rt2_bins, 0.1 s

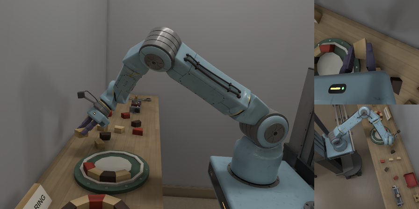R 665 -107 947, 62 44 -65, 58 -81 0, 27. Camera 426 729 1315, -3 -96 -29, -100 1 8

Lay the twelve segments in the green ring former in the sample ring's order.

0 125 135 128 128 129 143 191
